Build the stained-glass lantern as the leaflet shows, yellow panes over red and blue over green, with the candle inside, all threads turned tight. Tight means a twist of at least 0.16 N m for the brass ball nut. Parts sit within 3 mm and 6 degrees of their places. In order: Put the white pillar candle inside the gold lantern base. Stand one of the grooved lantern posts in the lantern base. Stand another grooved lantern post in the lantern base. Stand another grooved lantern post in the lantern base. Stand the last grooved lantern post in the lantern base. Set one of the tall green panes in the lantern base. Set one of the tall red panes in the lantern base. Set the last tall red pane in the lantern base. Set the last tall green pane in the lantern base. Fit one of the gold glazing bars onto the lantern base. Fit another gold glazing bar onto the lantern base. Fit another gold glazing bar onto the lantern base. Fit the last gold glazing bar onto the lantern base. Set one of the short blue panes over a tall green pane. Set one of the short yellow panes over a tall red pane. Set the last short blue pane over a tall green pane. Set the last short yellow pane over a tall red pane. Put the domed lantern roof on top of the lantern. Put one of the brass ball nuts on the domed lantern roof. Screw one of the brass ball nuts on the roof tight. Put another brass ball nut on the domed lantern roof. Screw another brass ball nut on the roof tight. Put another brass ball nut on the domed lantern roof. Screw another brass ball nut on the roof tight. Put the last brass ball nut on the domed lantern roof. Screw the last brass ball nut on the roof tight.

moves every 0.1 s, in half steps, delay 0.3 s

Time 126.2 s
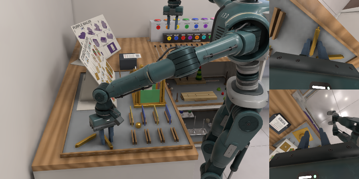C528 R554597637499600500597501475032e621552669 L473662452501600500413501450024e537572437

hold
L500500500500500500500
hold
hold
hold
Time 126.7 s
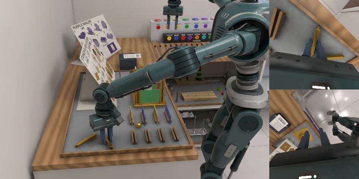C528 R554597637499600500597501475032e621552669 L473662452501600500413501451012e537572437

L501492498
L501476498
L500450500
L499422502
L500418500
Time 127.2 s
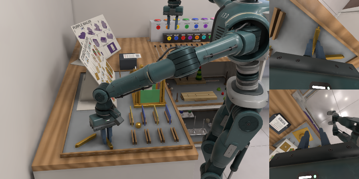C528 R554597637499600500597501475032e621552669 L473661452501600500413501450011e537570436

L500436500
L500464500
L500486500
hold
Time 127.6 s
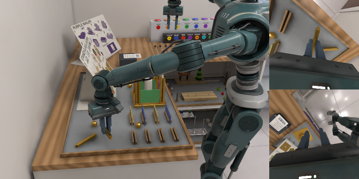C528 R554597637499600500597501475032e621552669 L473646452500600500413501450011e540564433

hold
hold
L509494512500494500500
L516488528500486500500e507484495
L532476553500476500500e508474493
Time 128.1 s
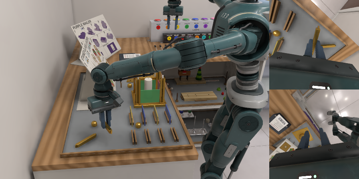C528 R554597637499600500597501475032e621552669 L473643452501600500413501451011e540563432

L546466574500466500500
L556460587500458500500
L560460595500456500500
L560458598501454498500
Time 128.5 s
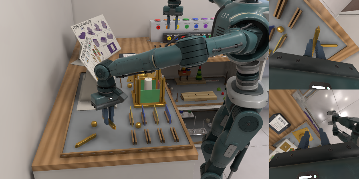C528 R554597637499600500597501475032e621552669 L476640458501600501418501442011e542560431

L560458598501454498500e492470517
L563458598501454498500e489464524
L563458598501452498500
L562458596500452500500
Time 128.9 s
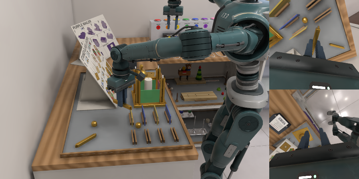C528 R554597637499600500597501475032e621552669 L490631480501600500444501417011e542553432

L560458598500454500500
L560458598501454498500
L558460594501454498500
L550470579500462500500e482464555
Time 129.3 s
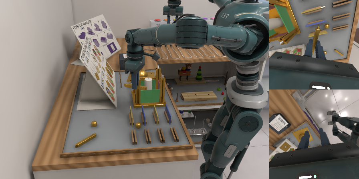C528 R554597637499600500597501475032e621553669 L504622501500600500474500403011e539546439

L539488561500470500500e486472547
L524518537501480498500e487494533
L512542520501490498500
L505548507
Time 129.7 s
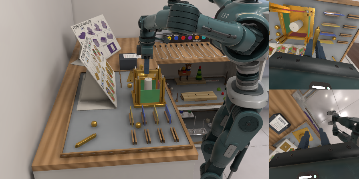C528 R554596637499600500597501475032e621552669 L514615517501600500501500400011e535540448

L502538501
L500522500
hold
hold
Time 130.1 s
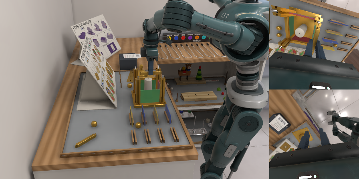C528 R554597637499600500597501475032e621553669 L518621523501600500511500401011e533541454

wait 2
L500502500
L500506500
L500508500
L500508500
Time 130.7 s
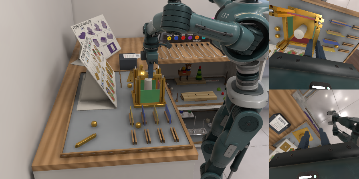C528 R554597637499600500597501475032e621552669 L518624523501600500511500401011e532543454

L500510500499500502500
L500508500
L500504500
hold
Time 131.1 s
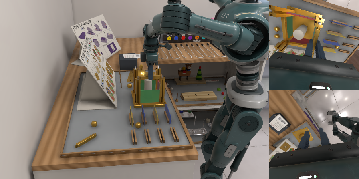C528 R554597637499600500597501475032e621552669 L517626523501600500511500401011e531543455

hold
L500516500
L500534500
L500552500
L500558500
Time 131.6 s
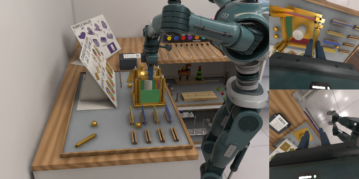C528 R554597637499600500597501475032e621552669 L517627523500600499511499401011e531544455

L500548500
L500530500
L500514500
hold
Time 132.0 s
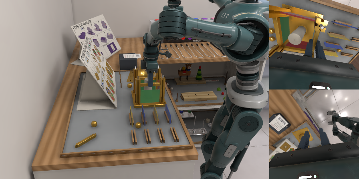C528 R554597637499600500597501475032e621552669 L518638523501600499510499401011e529549457

hold
L500500500500500500513
hold
hold
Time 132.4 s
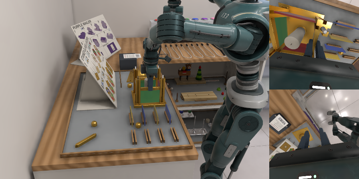C528 R554597637499600500597501475032e621552669 L518640523501600499511499401011e528550458

hold
L500492500
L500476500e505482497
L498446499e512468491
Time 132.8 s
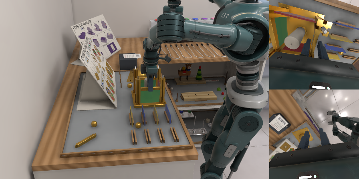C528 R554597637499600500597501475032e621553669 L518640523501600499511499401024e528550458

L497414495500498500500e520456480
L487404487500496503500
L474418472499492504500
L453454450498486506500
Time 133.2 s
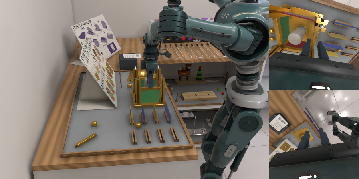C528 R554597637499600500597501475032e621553669 L517630522501600499511499401024e531544455

L430490430498478509500
L417520417497474510500
L415536411496474512500
L415542411496474512500e508540463
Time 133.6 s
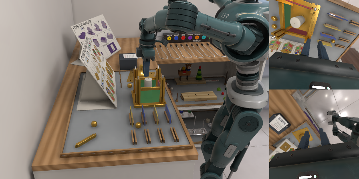C528 R554597637499600500597501475032e621553669 L508619513496600499521500402024e536541447

L415542411495472513500
L413542409495472513500e503544477
L413542409495474513500e500546484
L413542409493474512500e495536496
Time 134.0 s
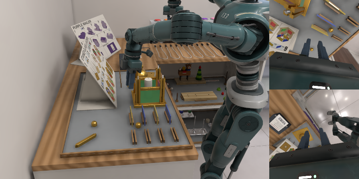C528 R554596637499600500597501475032e621552669 L490627494488599494540499408024e538549439

L413542409493474512500e491524508
L415540411493474512500
L415540411491472511500
L420542417491474511500
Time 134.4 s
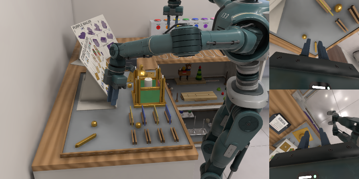C528 R554597637499600500597501475032e621553669 L471636474482597487557499418024e537556438

L430544430493480509500
L449544452494486508500
L473542476
L489532494
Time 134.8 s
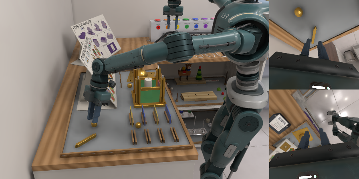C528 R554596637499600500597501475032e621553669 L455645456479595477571499430024e532564445

hold
hold
L502500501500498500500
hold
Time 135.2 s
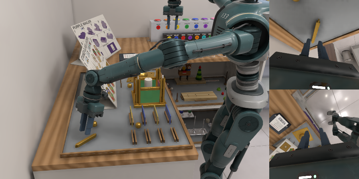C528 R554597637499600500597501475032e621553669 L451651453478594475573500432024e530569448

L500500500500500500500
L499506502
L502516501
L502530501
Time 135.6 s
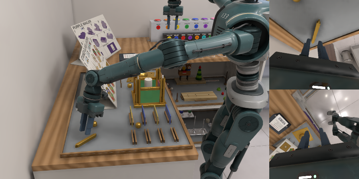C528 R554597637499600500597501475032e621553669 L452651453478594475574500433024e530569449

L500544500
L502546501
L502536501
L500520500
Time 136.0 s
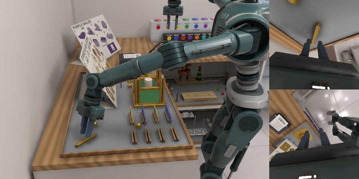C528 R554597637499600500597501475032e621553669 L452657453478594475574500432024e530573450

hold
L499504502
hold
hold
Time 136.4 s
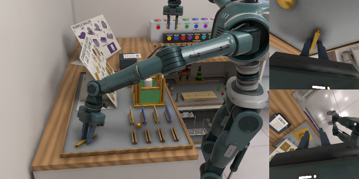C528 R555597637499600500597501475032e621553669 L452662453477594475574500433023e529576452

L500506500500500500476
hold
hold
hold
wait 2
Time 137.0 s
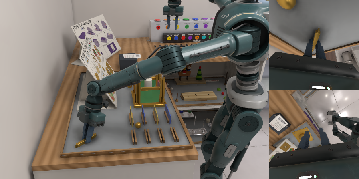C528 R555597637499600500597501475032e621553669 L452662453477594475574500433011e529576452

L500496500
L500480500500500500500
L498452499
L500422500
L500416500
L500434500
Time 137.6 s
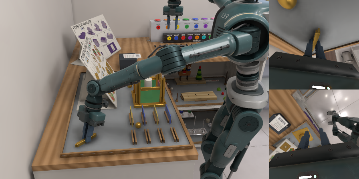C528 R554597637499600500597501475032e621553669 L452659453477594475574500432011e530573450

L500464500
L500486500
hold
hold
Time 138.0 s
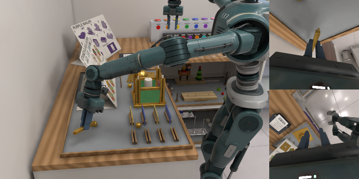C528 R554597637499600500597501475032e621553669 L452644453477594475574500433011e531565446

L511494511500508500500e503484492
L523488526500520500500
L542476550500538500500
L561470571500554500500
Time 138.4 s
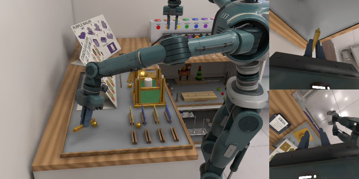C528 R554597637499600500597501475032e621553669 L452643453477594475573500432011e532564445

L575464586500564500500e539486444
L580460593501570498500
L581458594501572498500
L581458594500572500500
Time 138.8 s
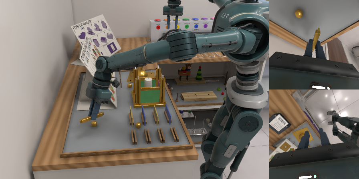C528 R554597637499600500597501475032e621552669 L462638465470594483549500413011e538559436

L583460595500572500500
L584460594501572498500e514484488
L586460595500572497500e504478501
L586458595498572499500
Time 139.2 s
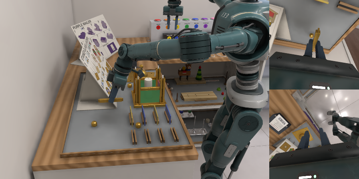C528 R554597637499600500597501475032e621552669 L477630483466594498506500400011e543557430

L586458595500572500500
L587460593501572498500
L588460592501570498500
L587460591501570498500e478472538
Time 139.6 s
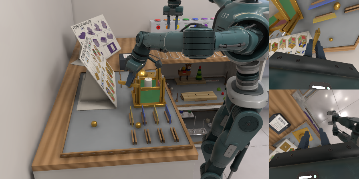C528 R554597637499600500597501475032e621552669 L498620505471594517449500414011e544552430

L587462591500570500500
L583468585500568500500
L570494570500556497500
L552520551500540497500
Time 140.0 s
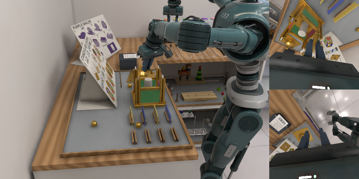C528 R554597637499600500597501475032e621553669 L516612524484594530413501451011e540547437

L531546529501524498500
L515562514502512501500
L505558504e489520507
L500544500500500500500e493512509
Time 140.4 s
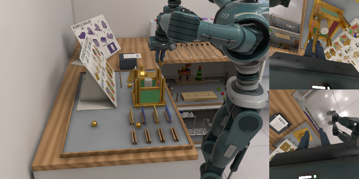C528 R554597637499600500597501475032e621553669 L529611537496594533401501484011e535547445

L498522499
L498508499
hold
L500500500
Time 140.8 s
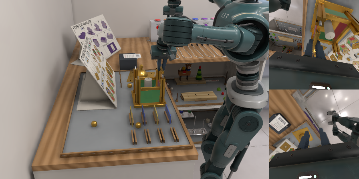C528 R554596637499600500597501475032e621552669 L531623539497594533401501489011e532551448

hold
L500502500
L499504502
L499508502
L498508499
L498510499
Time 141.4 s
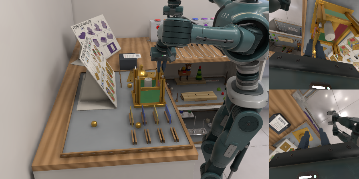C528 R554597637499600500597501475032e621552669 L531624539497594533401501489011e532552448

L500508500
L502506501
hold
hold
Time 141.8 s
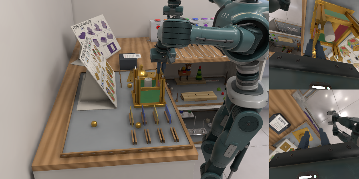C528 R554597637499600500597501475032e621552669 L530625539497594534401501489011e532552448

hold
L500516500
L498534499
L498552499
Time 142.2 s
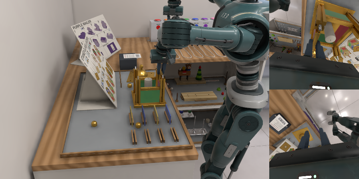C528 R554597637499600500597501475032e621552669 L531626539497594534401501489011e531553449

L500558500502500501500
L502548501
L500530500
L500514500
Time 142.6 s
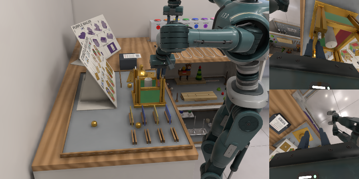C528 R554597637499600500597501475032e621552669 L530636539497594534401501489011e530558450

hold
hold
L500500500500500500510
hold
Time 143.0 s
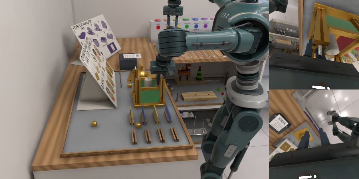C528 R554597637499600500597501475032e621552669 L530640539497594534401501489011e529560451

L500500500
hold
L500492500
L500476500e503482500
L500448497e509466489
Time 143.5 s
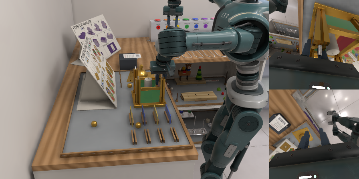C528 R554597637499600500597501475032e621552669 L530640539497594534401500489021e530560451

L501416496e515454484
L502406484496500499500
L505418461491500498500
L509448433484500498500
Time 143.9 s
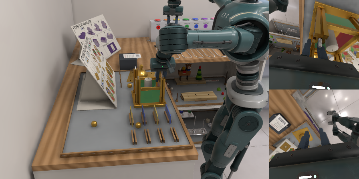C528 R554597637499600500597501475032e621552669 L530634538497594534401501489021e530557450

L514484404477500497500
L517514384472500496500
L517534374471500495500e548512436
L517548384472500496500
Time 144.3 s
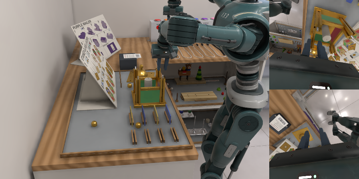C528 R554597637499600500597501475032e621552669 L532617528498596526401500489021e538549439

L515562403477500497500
L510576429481500498500
L506584457488500499500
L503576480
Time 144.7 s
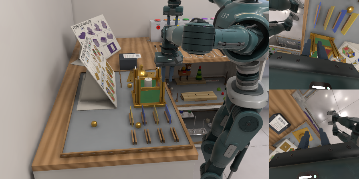C528 R554597637499600500597501475032e621553669 L535623506500600509401501489021e546551429

L502556491497500500500e492534504
L500534497e493520502
Le497506500
L499502502
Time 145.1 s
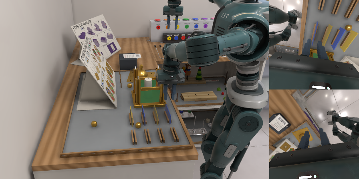C528 R554597637499600500597501475032e621553669 L537641495501600501401502489021e547560426

hold
hold
L500510500500500500497
L500524500
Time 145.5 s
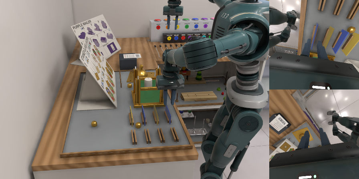C528 R554597637499600500597501475032e621553669 L537644495501600500401501489021e546561426

L500540500
L500548500
L499542502
L500530500
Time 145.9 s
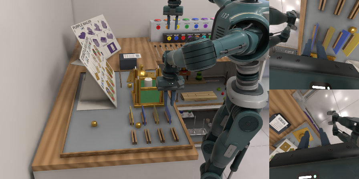C528 R554597637499600500597501475032e621553669 L537647495501600500401501489018e545563427

L500514500
hold
L500500500
hold
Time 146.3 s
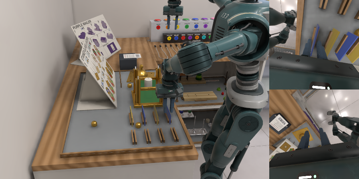C528 R554597637499600500597501475032e621553669 L537655495501600500401501489018e543566429

L500500500500500500482
hold
hold
hold
L500496500
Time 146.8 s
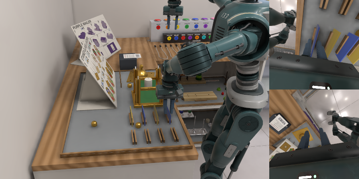C528 R554597637499600500597501475032e621553669 L537655495501600500401501489008e543566429

L500484500
L500464500
L500436500
L500416500
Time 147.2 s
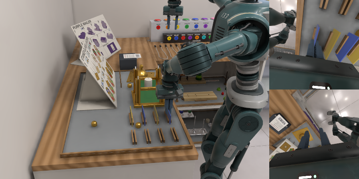C528 R554597637499600500597501475032e621553669 L537655495501600500401501489003e544566429

L500428500
L500450500
L500476500
hold
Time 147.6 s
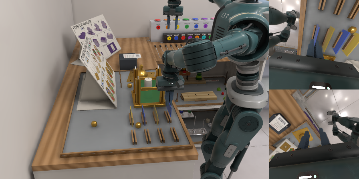C528 R554597637499600500597501475032e621553669 L537643495501600500401501489003e547562426

hold
L500484500
L500462500
L499428502500502500500
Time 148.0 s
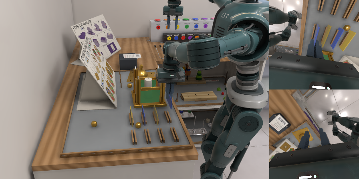C528 R554597637499600500597501475032e621553669 L537636495501600500401501489003e548560425

L495404509500508500500
L489398530500524500500
L480408555500544500500e465448548
L467436584498566499500e441448578
